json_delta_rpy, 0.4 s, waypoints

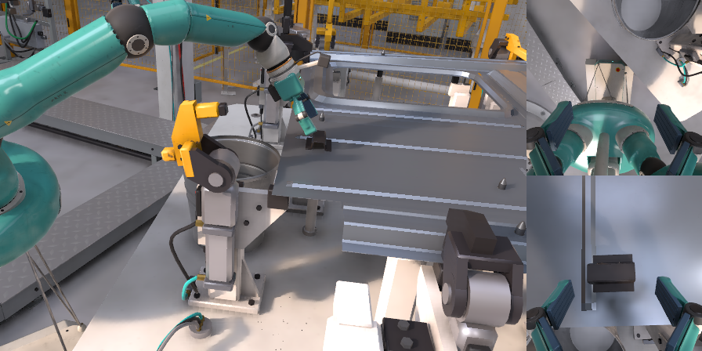R 715 -393 410, 39 -39 -84, -71 -71 0, 96. L 438 -35 590, 0 0 -100, 0 -100 0, 96. Camera 0 -1111 799, 55 69 -46, 79 -61 4

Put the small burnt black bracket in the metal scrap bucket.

{"right": {"position": {"x": 16.0, "y": -12.9, "z": -27.3}, "rotation": {"roll": -0.4, "pitch": -0.6, "yaw": 0.3}}, "left": {"position": {"x": -0.1, "y": 0.2, "z": 0.1}}}
